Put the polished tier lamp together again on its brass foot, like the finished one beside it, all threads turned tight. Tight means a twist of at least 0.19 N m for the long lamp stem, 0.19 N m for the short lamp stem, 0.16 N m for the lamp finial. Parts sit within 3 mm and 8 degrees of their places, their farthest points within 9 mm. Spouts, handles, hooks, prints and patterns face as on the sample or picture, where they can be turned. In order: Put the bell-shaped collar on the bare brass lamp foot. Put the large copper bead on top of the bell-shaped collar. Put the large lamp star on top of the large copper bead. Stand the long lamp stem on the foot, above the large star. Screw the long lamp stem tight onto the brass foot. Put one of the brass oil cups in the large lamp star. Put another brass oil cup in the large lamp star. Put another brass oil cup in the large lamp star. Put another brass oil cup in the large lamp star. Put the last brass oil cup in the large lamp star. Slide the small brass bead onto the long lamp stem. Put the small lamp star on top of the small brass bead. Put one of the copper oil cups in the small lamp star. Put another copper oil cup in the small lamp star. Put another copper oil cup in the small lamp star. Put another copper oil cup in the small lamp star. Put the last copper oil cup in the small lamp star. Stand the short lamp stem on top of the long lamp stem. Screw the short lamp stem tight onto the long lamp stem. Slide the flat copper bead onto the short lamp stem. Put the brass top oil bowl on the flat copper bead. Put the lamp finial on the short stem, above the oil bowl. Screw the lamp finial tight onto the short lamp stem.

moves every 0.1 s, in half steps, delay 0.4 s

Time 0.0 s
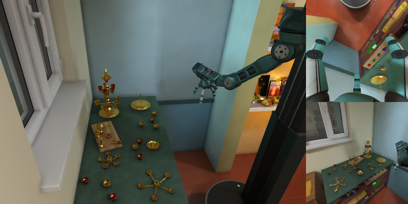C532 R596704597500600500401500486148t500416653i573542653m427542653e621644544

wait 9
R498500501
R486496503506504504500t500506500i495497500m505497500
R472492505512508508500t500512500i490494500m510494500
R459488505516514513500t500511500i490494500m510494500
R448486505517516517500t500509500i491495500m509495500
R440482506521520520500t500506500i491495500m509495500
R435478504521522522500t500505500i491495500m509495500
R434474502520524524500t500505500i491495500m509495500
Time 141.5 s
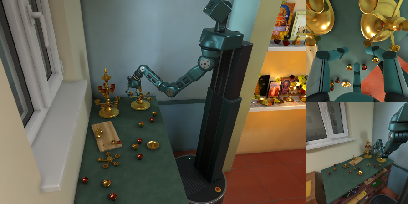C532 R471721621500600501600500509050t500467652i529517652m471517652e539688594

R600544502499514498500
R589546508498514501500
R566550511500512500500
R542550509499510498500
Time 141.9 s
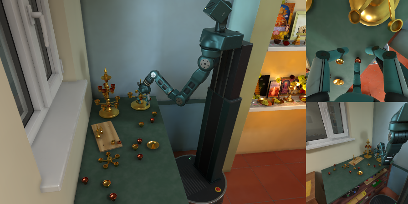C532 R491727614500600501600500508050t500467652i529517652m471517652e556700585

R519542505
R504530500
R500516500
hold
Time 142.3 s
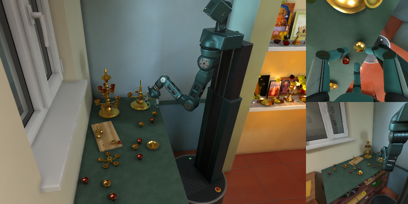C532 R508737615499600500600501498050t500467652i529517652m471517652e572706577

R500500500
hold
hold
hold
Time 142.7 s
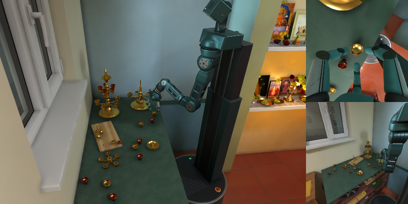C532 R509743616500600500600500497050t500467652i529517652m471517652e575706575

hold
R498500501
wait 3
R500512500
R500526500
R501536497
R501538497t500502500i498499500m502499500
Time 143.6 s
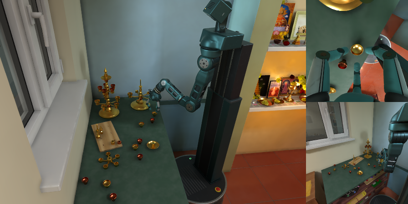C532 R509743616500600500600500497050t500467652i529517652m471517652e574706576

R500534500501500502500t500507500i496498500m507496500
R500524500t500509500m508495500
R500514500t500504500i496498500m504498500
Ri496498500m504498500
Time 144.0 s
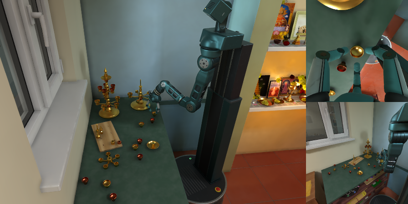C532 R509747616500600500600500497050t500467652i529517652m471517652e575707575

Rt500498500i496498500m499500500
Rt500503500i497498499m504498499
Rt500507498i493496497m508495497
Rt500510497i490494495m512493495
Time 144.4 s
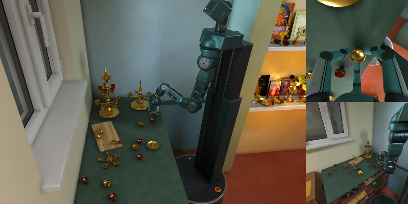C532 R509753616500600500600500497038t500474652i525515652m477513653e577707574

Rt500507497i491495496m510494496
Rt500505498i493496497m507496497
R500496500
R501482502503500501500
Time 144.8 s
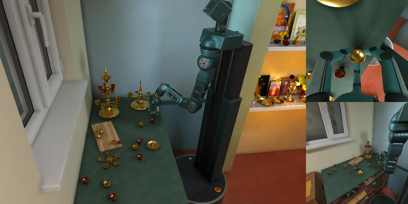C532 R509753616500600500600500497036t500474652i524514652m477513652e577707574

R503462507508500503500
R507436517516500507500
R511418528521502511500
R515406539527504513500i492496497m509496496
